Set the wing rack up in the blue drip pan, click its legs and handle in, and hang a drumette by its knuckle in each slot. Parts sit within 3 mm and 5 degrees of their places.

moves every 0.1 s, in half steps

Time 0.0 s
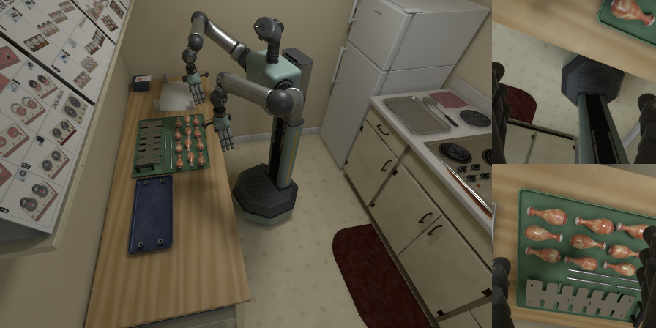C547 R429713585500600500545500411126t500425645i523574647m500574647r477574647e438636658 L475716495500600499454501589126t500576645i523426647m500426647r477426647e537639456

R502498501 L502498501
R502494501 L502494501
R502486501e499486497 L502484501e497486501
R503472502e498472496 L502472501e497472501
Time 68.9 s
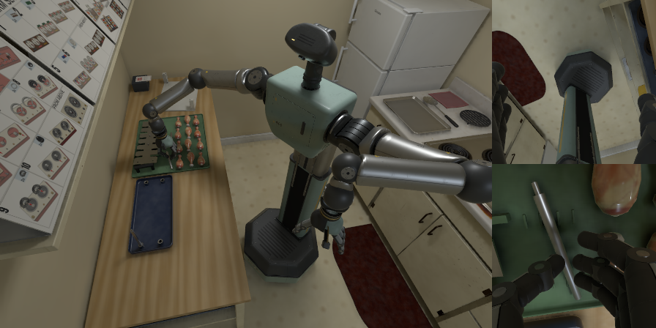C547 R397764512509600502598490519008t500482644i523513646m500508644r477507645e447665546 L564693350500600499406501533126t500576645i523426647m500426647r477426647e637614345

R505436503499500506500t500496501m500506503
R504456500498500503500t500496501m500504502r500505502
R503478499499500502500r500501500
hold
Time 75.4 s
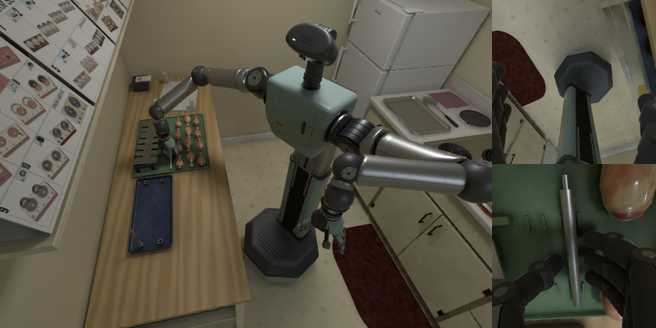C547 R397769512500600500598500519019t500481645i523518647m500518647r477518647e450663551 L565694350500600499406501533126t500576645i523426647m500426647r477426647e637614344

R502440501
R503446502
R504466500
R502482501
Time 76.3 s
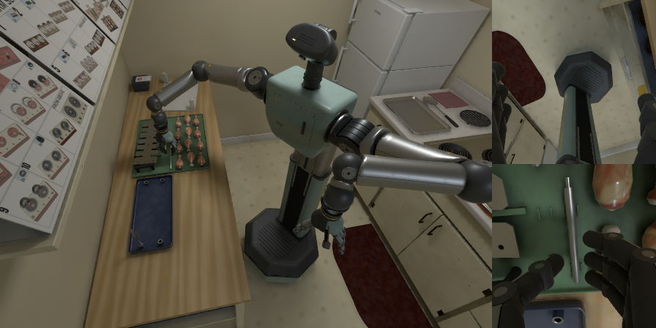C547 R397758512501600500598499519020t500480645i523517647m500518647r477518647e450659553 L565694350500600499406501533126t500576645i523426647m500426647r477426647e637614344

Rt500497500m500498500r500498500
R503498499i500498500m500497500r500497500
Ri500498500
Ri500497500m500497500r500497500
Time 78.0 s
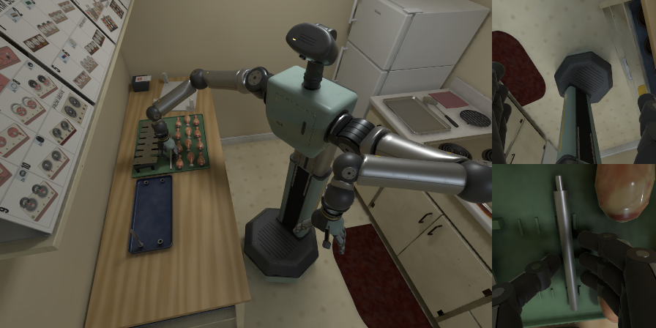C547 R398771512506600501598493518018t500477645i523513647m500513647r477513647e448666547 L565694350500600499406501533126t500576645i523426647m500426647r477426647e637614345

R500500500
R500504500
hold
R504504500
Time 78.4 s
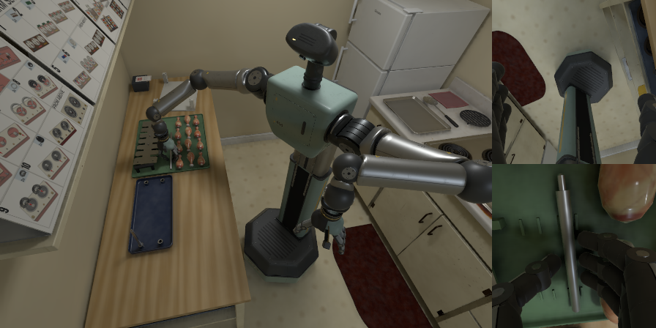C547 R397772512506600501598494518017t500478645i523513647m500513647r477513647e448667547 L565694350500600499406501533126t500576645i523426647m500426647r477426647e637614344

Rt500499501
Rt500498501
hold
Rt500498501
R502504501i500490496m500490496r500490496
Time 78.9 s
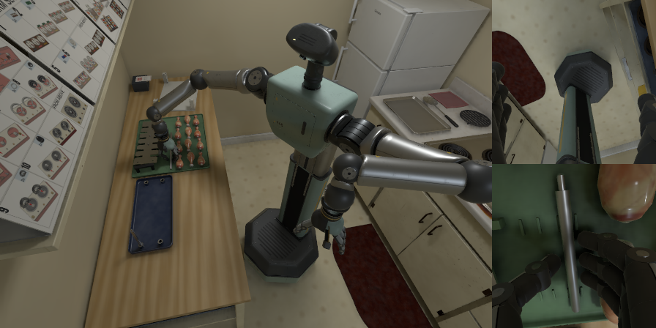C547 R397772512506600501598494518017t500478645i523513647m500512647r477513647e448667547 L565694350500600499406501533126t500576645i523426647m500426647r477426647e637614344

Ri500487495m500488495r500487495
Rt500497501i500488495m500489495r500489495
Rt500497501i500489494m500489494r500489494
Ri500488494m500488494r500488494
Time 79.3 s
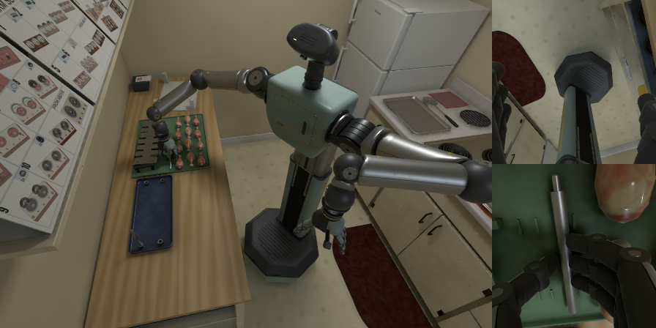C547 R398771512506600502598494518008t500475645i523500641m500501641r477501641e448667547 L565694350500600499406500533126t500576645i523426647m500426647r477426647e637614344

Rt500500501i500488493m500488493r500488493
Rt500502500i500490494m500490494r500490494
Rt500506498i500493495m500493495r500493495
Rt500508498i500496497m500496497r500495497
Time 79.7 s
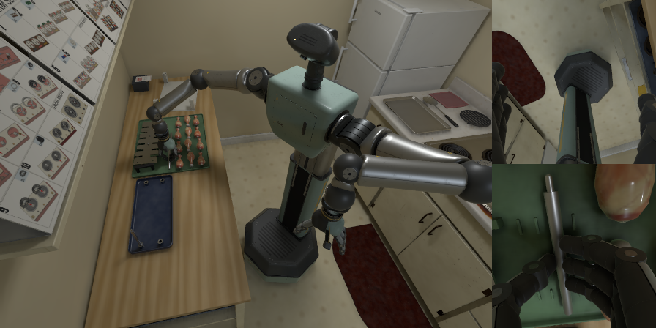C547 R398771512506600502598494518005t500474645i523496639m500496639r477496639e448667547 L565694350500600499406500533126t500576645i523426647m500426647r477426647e637614344

hold
hold
R497506501500500496500t500502499i500513507m500513507r500513507
R496506500502500489500t500506498i500511507m500511507r500511507
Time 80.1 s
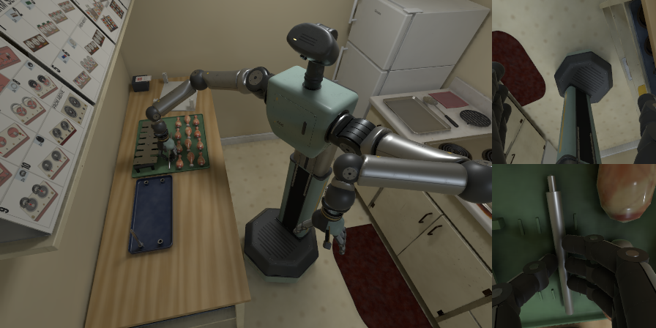C547 R397771512508600502598492518008t500476645i523502642m500502642r477501642e448667546 L565694350500600499406500533126t500576645i523426647m500426647r477426647e637614344

R496508500502500489500t500506498i500508505m500508505r500508505
R500508500501500491500t500505499i500503502m500503502r500503502
R506506501501498494500t500504499r500499500
Ri500499500m500499500
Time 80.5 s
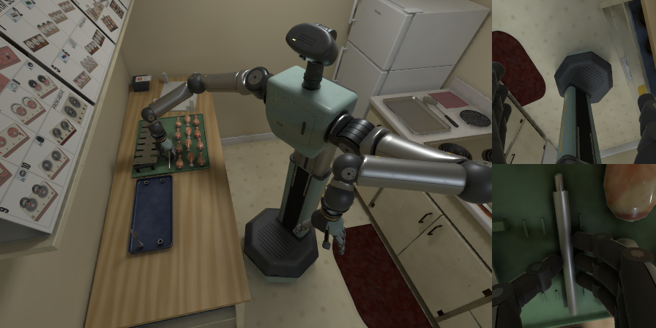C547 R396772512512599502597488518010t500479643i523508646m500508646r477507646e446669541 L565694350500600499406501533126t500576645i523426647m500426647r477426647e637614344

R511506502t500505499
Ri500498499m500498499r500498499
hold
hold
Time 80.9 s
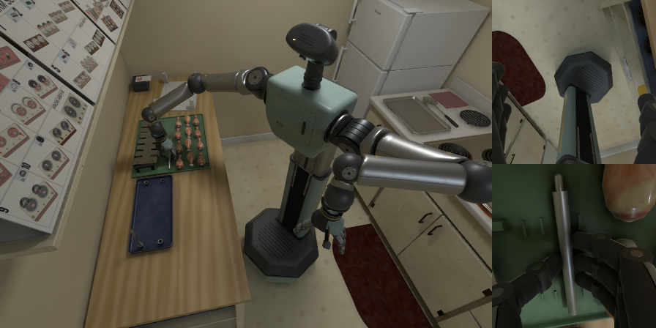C547 R396772512512599502597488519009t500480643i523507645m500506645r477506645e446669541 L565694350500600499406501533126t500576645i523426647m500426647r477426647e637614345

R508502502t500507499i500498500m500498500
R508496502r500498499
R506480501t500507498i500497499
R504462500t500507498i500495498m500496498r500496499
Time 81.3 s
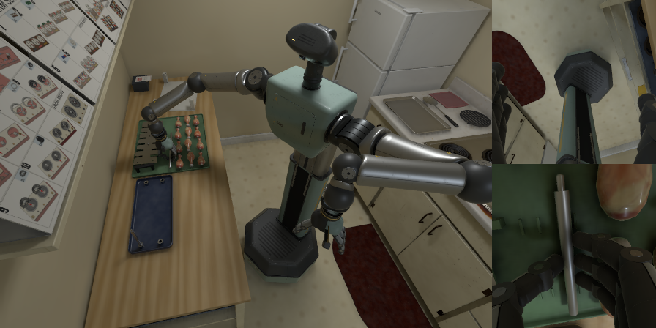C547 R397769512513599502597487519008t500481643i523507646m500507646r477507645e446668542 L565694350500600499406501533126t500576645i523426647m500426647r477426647e637614344

R502444501m500495498
R503436499e495468509
R503448499t500507498e496468507
R504468500e496482502
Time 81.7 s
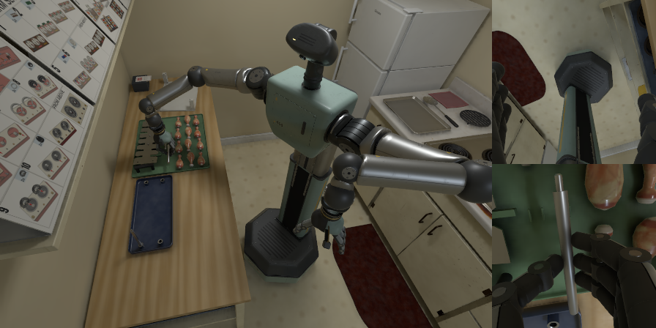C547 R397758512513599502597487519007t500481644i523506646m500506646r477506646e446662545 L565694350500600499406501533126t500576645i523426647m500426647r477426647e637614344

R503484502
hold
hold
R501482498
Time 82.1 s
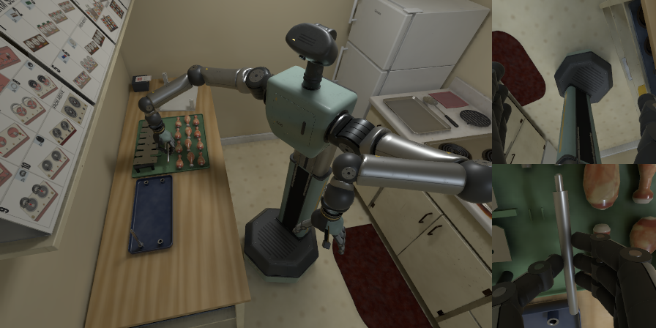C547 R397757512513599502597486519007t500481644i523506646m500506646r477506646e446661546 L565694350500600499406501533126t500576645i523426647m500426647r477426647e637614345

R503462495499504502500
R506446473493518505500
R511442449484532507500
R512456426475544507500
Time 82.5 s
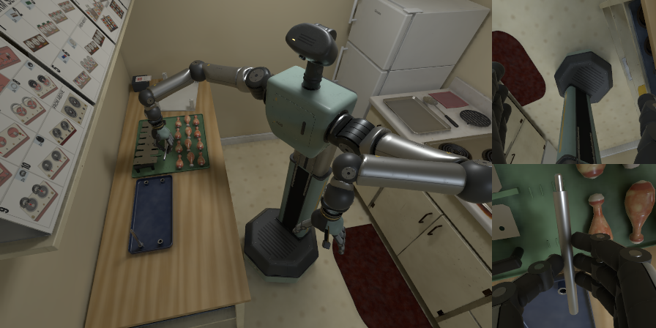C547 R398746504509599493600492503007t500481644i523506646m500506646r477506646e448657550 L565694350500600499406501533126t500576645i523426647m500426647r477426647e637614345

R515478414469554505500
R514490411467558502500
R512490415465556496500
R511490416464556491500
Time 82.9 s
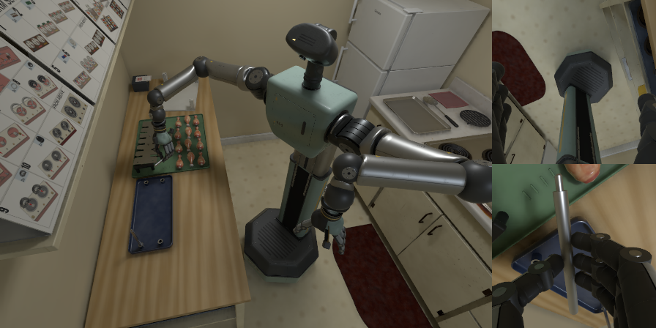C547 R400744484500595467592487464007t500481644i523506646m500506646r477506646e452655556 L565694350500600499406501533126t500576645i523426647m500426647r477426647e637614345

R512492419461556487500
R512492424462554483500
R512492426462552478500
R510492427462550474500
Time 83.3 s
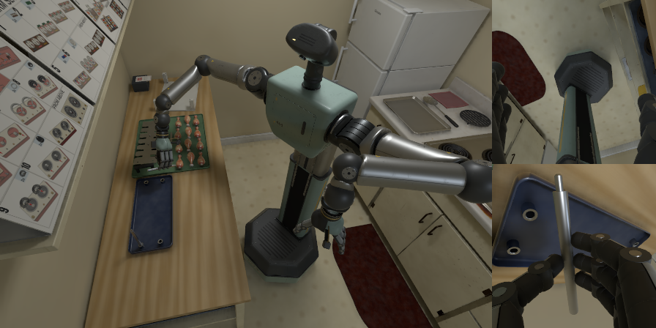C547 R401742467495583444568462437007t500481644i523506646m500506646r477506646e454654559 L565694350500600499406501533126t500576645i523426647m500426647r477426647e637614345

R511494428461548471500
R509494432462546469500
R508496433463544467500
R510496434463544465500e496520491
